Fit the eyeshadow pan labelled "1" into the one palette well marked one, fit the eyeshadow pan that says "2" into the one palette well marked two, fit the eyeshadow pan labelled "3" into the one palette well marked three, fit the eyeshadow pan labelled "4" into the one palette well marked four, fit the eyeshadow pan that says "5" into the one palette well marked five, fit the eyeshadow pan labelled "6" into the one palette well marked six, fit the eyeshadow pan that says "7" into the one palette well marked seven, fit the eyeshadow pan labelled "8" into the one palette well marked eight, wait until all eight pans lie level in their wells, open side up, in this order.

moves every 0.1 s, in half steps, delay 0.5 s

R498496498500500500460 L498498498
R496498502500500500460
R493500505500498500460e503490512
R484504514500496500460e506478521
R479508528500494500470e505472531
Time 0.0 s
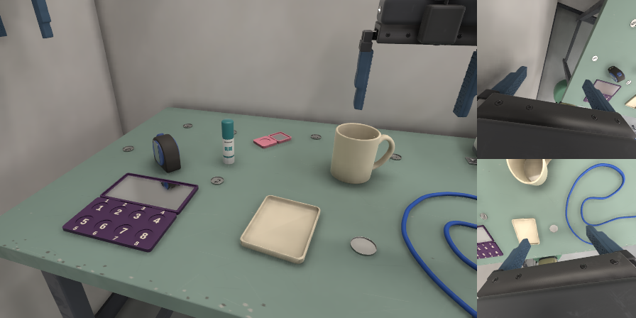C528 R556533343500600500597500475110e610527240 L390518419500600500597500475110e457400331

R469514543500492500500e501470546
R459520556500490500500e497464560
R450526571502486500500e491458576
R445528580502484500500e486448587
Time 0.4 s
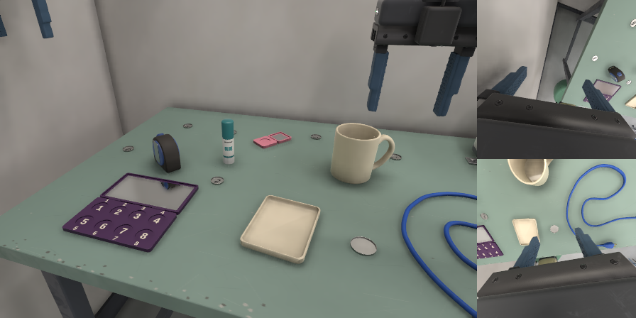C528 R555534344500600500597500476051e611524242 L390518419500600500597500475110e457400331

R440532586502482500500e471464593
R440532588502482500500e453494591
R438534587502482500500
R438532586502484500500
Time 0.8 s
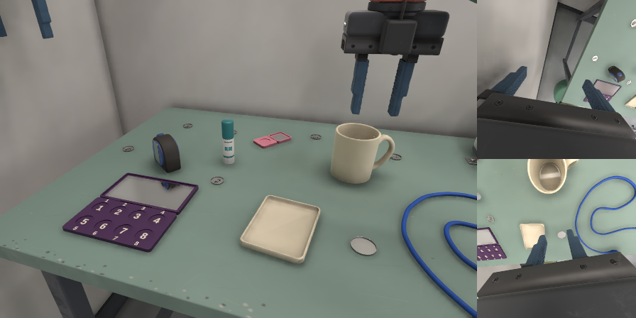C528 R547539356500600500599500484040e611516253 L390518419500600500597500475110e457400331

R438534587502482500500
R438534587500482500500
R440534586502484500500
R436534587502482500500
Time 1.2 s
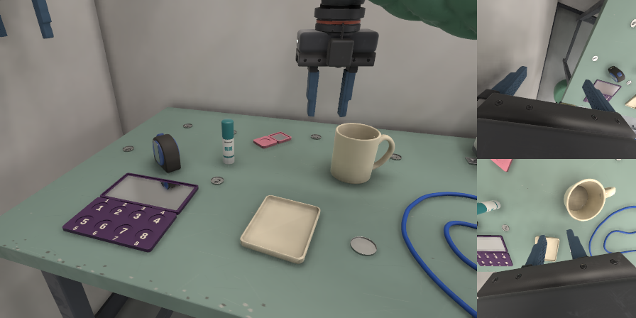C528 R535546375500600500600500497040e604512271 L390518419500600500597500475110e457400331

R440532586502482500500
R437534589502482500500
R440534586502482498500e407492578
R440534586502484498500e403488575
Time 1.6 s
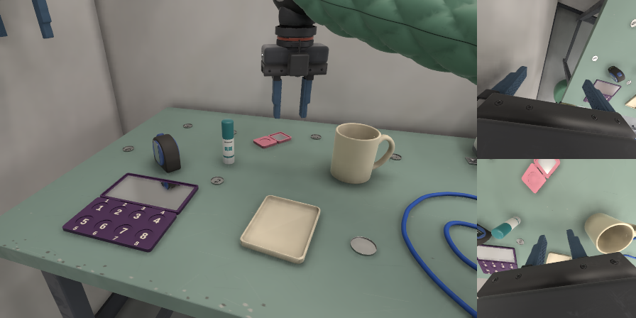C528 R522555394500600499600500509040e589515288 L390518419500600500597500475110e457400331

R443534580502484500500
R450534569502486500500
R460530554502488500500
R467526543502492500500
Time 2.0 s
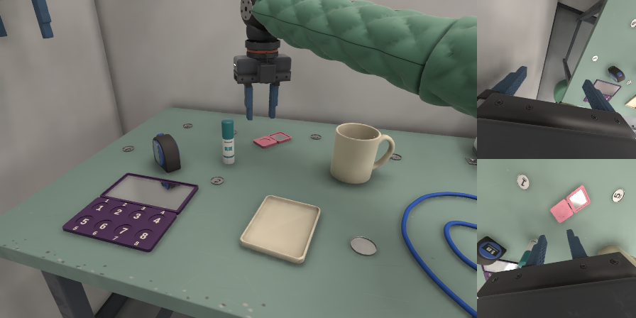C528 R510562413500600499598500522040e572515303 L390518419500600500597500475110e458400330

R479522528502494500500e435510525
R486518515
R496512504
R498504500
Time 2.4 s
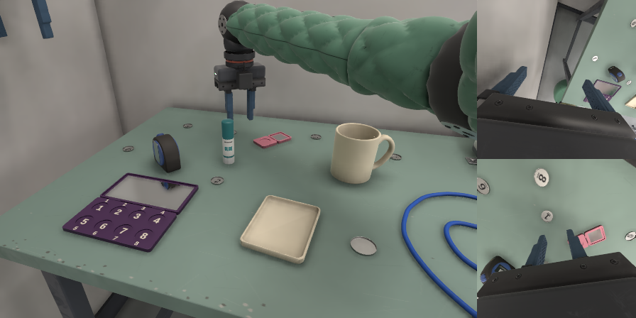C528 R500570428500600499595500532040e555513314 L390518419500600500597500475110e458400330

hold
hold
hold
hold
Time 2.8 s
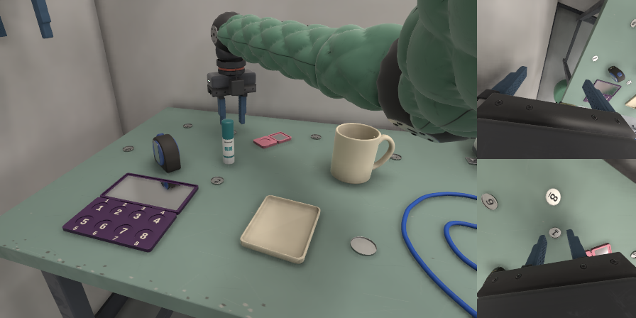C528 R497575433500600500594500535040e549515316 L389518419500600500597500475110e458400330

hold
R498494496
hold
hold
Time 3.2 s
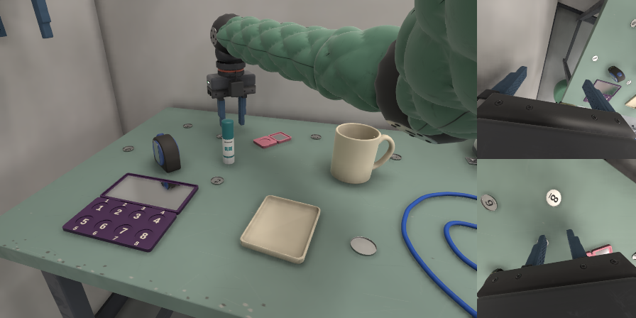C528 R496575433500600500594500535040e549515316 L389518419500600500597500475110e458400330

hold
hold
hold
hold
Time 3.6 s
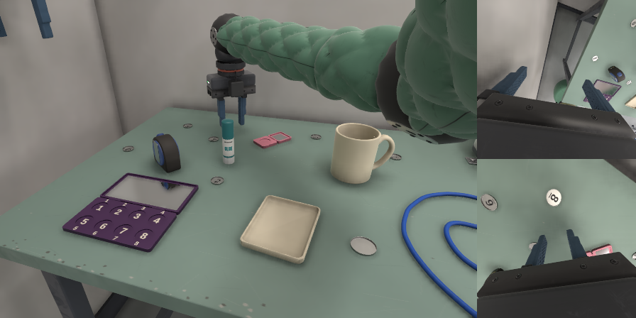C528 R497575433500600500594500535040e549515316 L389518419500600500597500475110e458400330

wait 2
R497496494
R491494489
R480490480
R471488473
R467490468
R464494466
R465496468
R471500473
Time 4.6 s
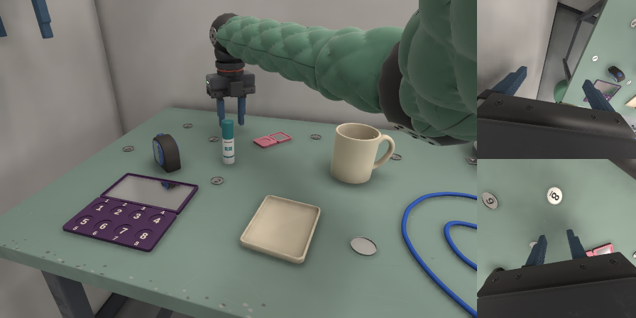C528 R495574431500600500594500535040e550516315 L389518419500600500597500475110e458400330

R480504480
R489508487
R496506496
hold
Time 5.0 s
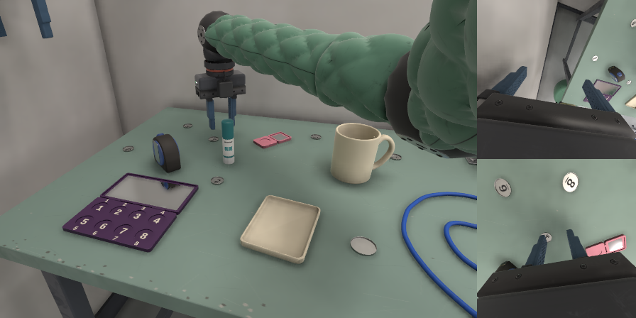C528 R488573425500600500594500535040e551519313 L389518419500600500597500475110e458400330

hold
hold
R498502498
R498506498
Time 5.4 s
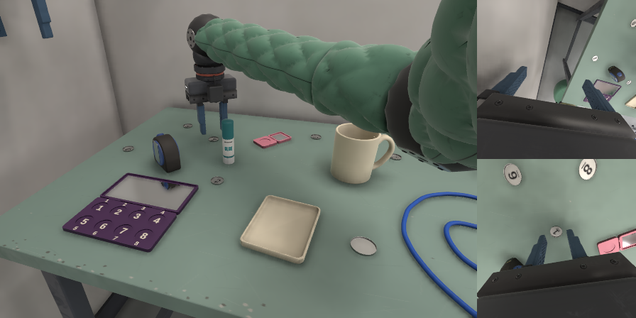C528 R485575421500600500594500535040e551520312 L389518419500600500597500475110e458400330

R498510498
R500510500
R500508498
R498504498
hold
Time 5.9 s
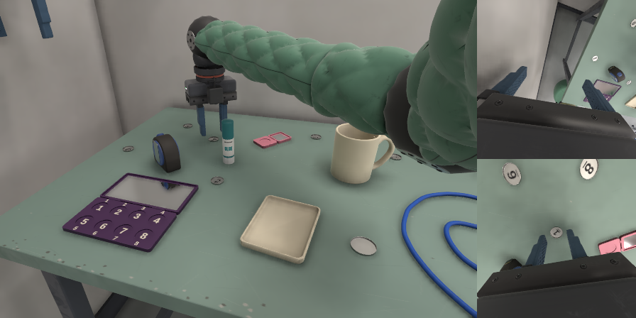C528 R485576421500600500594500535040e550521312 L389518419500600500597500475110e458400330

R498498498
hold
hold
R500496498500500500482
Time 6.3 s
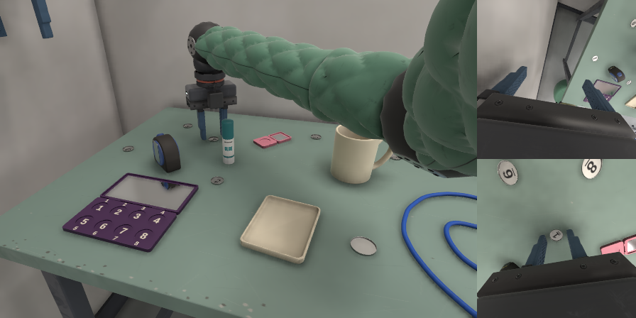C528 R485578422500600500594500535040e550522312 L389518419500600500597500475110e458400330

hold
hold
R498498498
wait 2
R498494498
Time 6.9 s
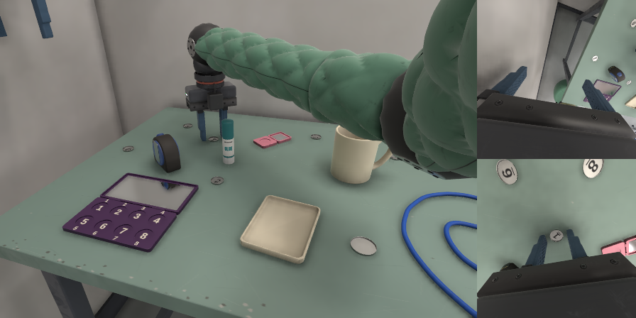C528 R485579422500600500594500535036e550522312 L389518419500600500597500475110e458400330

R498488498
R497480494
R493468487
R486456478e503486506
R480444467
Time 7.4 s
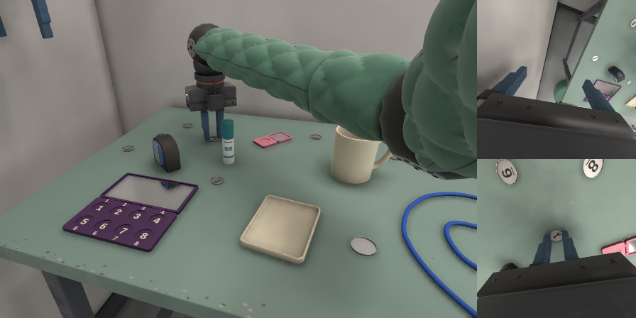C528 R485579421500600500594500535022e550522312 L389518419500600500597500475110e458400330

R475438455
R464434442
R458438431
R454450424
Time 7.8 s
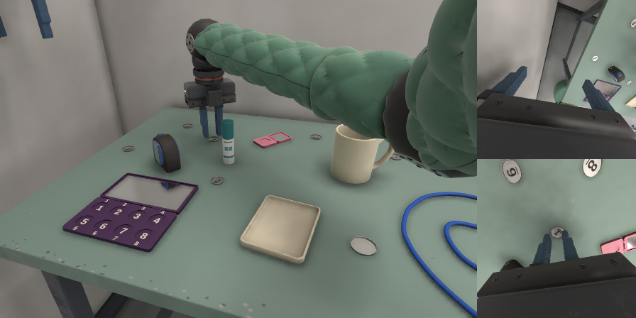C528 R484574420500600500594500535022e552520312 L389518419500600500597500475110e458400330

R451464420498498500500
R445476413e499516492
R442486409e507502495
R444498411e510492499
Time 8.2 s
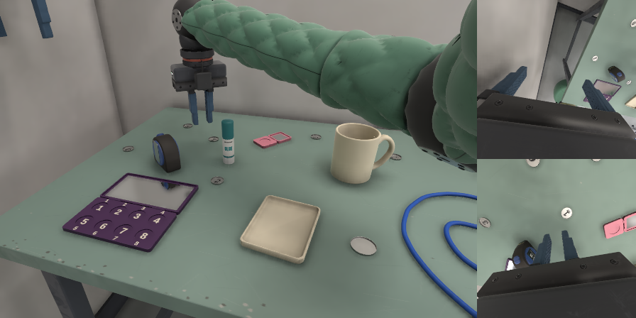C528 R477561410500600501594500535022e556520310 L389518419500600500597500475110e458400330

R442510407e503506494
R444520407
R446528411
R447536415
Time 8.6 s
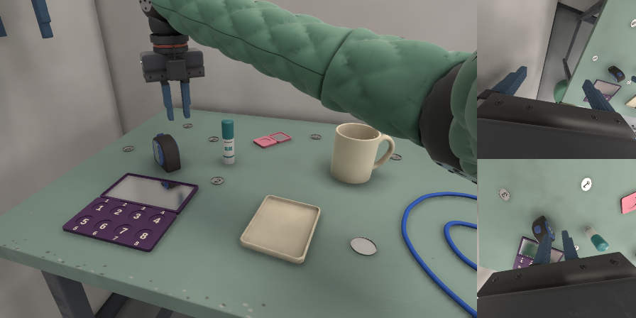C528 R467555392500600500593500536022e559522308 L389518419500600500597500475110e458400330

R453542422500498500500
R458546431
R468542446
R475538459
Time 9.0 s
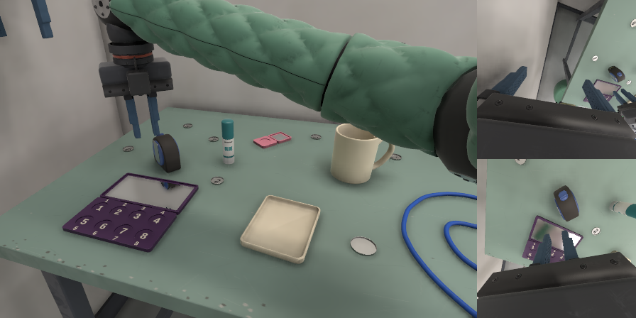C528 R456558373500600500593500536022e559526305 L389518419500600500597500475110e458400331

R483530472
R490520483
R495512491
R496508496
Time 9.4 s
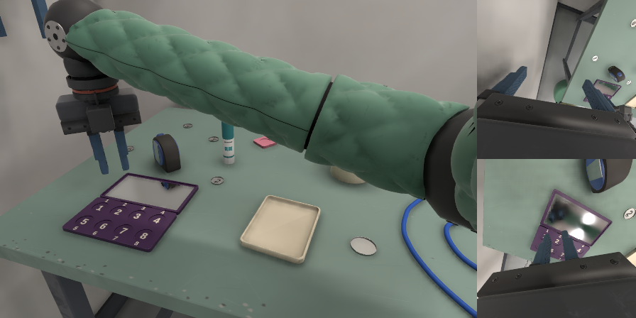C528 R446567358500600500593500536022e556534301 L389518419500600500597500475110e458400331

hold
R500498498
hold
hold
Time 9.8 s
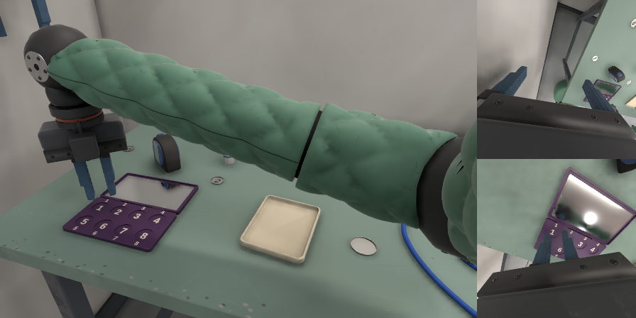C528 R443573353500600500593500536022e555537299 L389518419500600500597500475110e458400331

hold
R502494502500500500518
R503490506
R510482515e505484511
R515472524e509478513
R524460537e508472517
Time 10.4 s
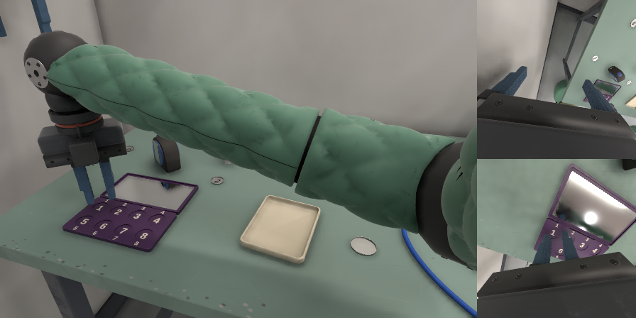C528 R443574353500600500593500536022e555537299 L389518419500600500597500475110e458400331

R531452548
R538448559
R543446567
R546452574
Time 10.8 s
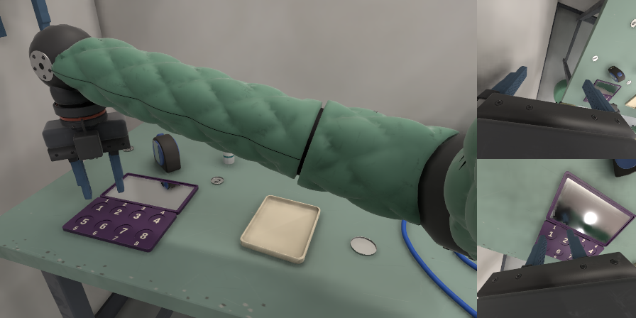C528 R445571356500600500593500536040e556535300 L389518419500600500597500475110e458400331

R547460578
R551472582
R551482582
R553494585e498468520
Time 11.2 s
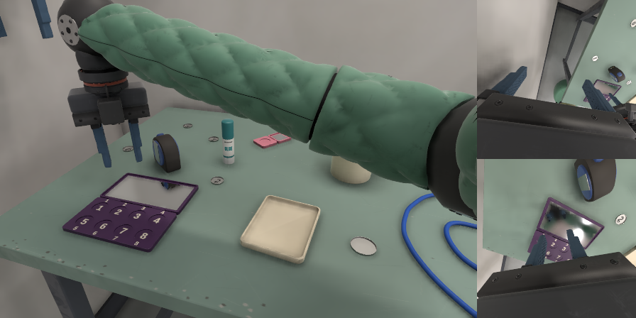C528 R453561369500600500593500536040e558527304 L389518419500600500597500475110e458400331

R553502585
R549512580
R547524578
R544538571
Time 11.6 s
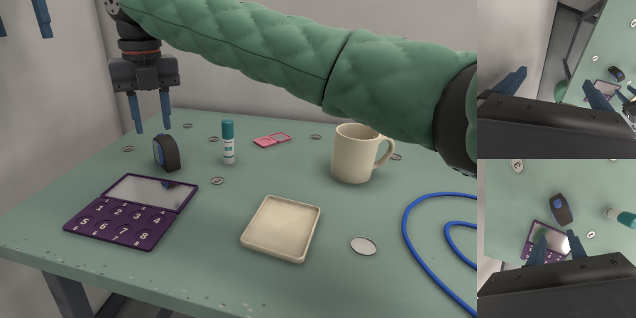C528 R464555386500600499593500536040e560520308 L389518419500600500597500475110e458400331

R541548565
R532554554
R529556546
R522550535
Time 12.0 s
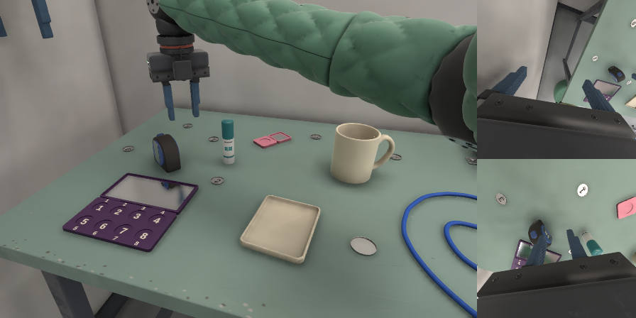C528 R474558404500600499593500536040e559515311 L389518419500600500597500475110e458400330

R515542524
R507530513e475502511
R503518506
R500508502
